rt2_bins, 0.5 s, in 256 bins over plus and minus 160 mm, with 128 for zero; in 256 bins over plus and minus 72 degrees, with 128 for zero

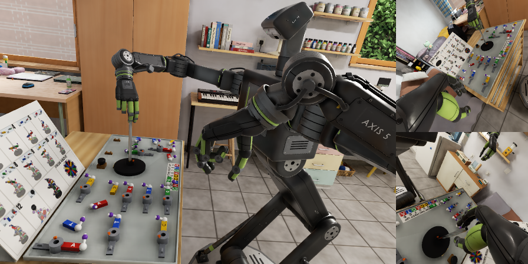R 491 -212 222, 0 0 -100, -11 99 0, 23, tips 15 27 124, 24 65 125, 6 65 125, -10 40 66, -21 39 59. L 364 326 310, 0 0 -100, -70 71 0, 31, tips 15 -24 125, 24 -70 126, 6 -70 125, -10 -40 66, -21 -39 59. Base. Camera 558 697 547, -32 -87 -37, -95 30 11

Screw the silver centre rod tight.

0 129 128 129 128 128 171 193 128 128 128 128 128 128 128 128 128 128 128 128 128 128 128 128 129 128 128 128 128 173 128 128 128 128 128 128 128 128 128 128 128 128 128 128 128 128 128 128
